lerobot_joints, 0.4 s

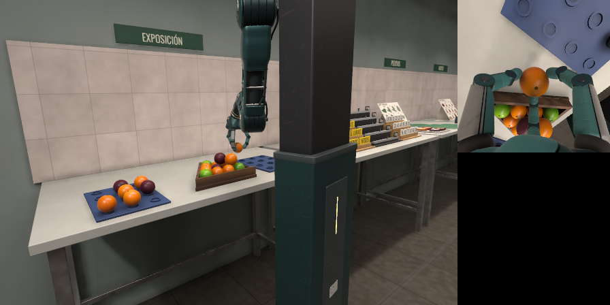R joints 40 16 98 22 -76 144, 451 -271 112, 5 -9 -100, -100 6 -5, 48, tips 0 -31 152, 28 16 152, -28 16 152. Torso joints 798. Base. Camera -437 603 323, 72 -66 -19, -68 -73 -4
{"j1.pos": 40.4, "j2.pos": 15.8, "j3.pos": 98.3, "j4.pos": 21.6, "j5.pos": -76.4, "j6.pos": 143.5, "grip.pos": 33, "thumb_x.pos": 0.0, "thumb_y.pos": -31.4, "thumb_z.pos": 152.2, "index_x.pos": 28.4, "index_y.pos": 16.4, "index_z.pos": 152.2, "middle_x.pos": -28.5, "middle_y.pos": 16.4, "middle_z.pos": 151.9, "t1.pos": 797.5, "forward.pos": 0.0, "left.pos": 0.0, "turn_left.pos": 0.0}

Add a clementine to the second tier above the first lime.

{"j1.pos": 27.1, "j2.pos": 9.8, "j3.pos": 110.0, "j4.pos": 18.4, "j5.pos": -82.3, "j6.pos": 145.6, "grip.pos": 22, "thumb_x.pos": 0.0, "thumb_y.pos": -23.8, "thumb_z.pos": 150.0, "index_x.pos": 18.0, "index_y.pos": 9.8, "index_z.pos": 148.3, "middle_x.pos": -19.5, "middle_y.pos": 9.4, "middle_z.pos": 148.9, "t1.pos": 797.5, "forward.pos": 0.0, "left.pos": 0.0, "turn_left.pos": 0.0}
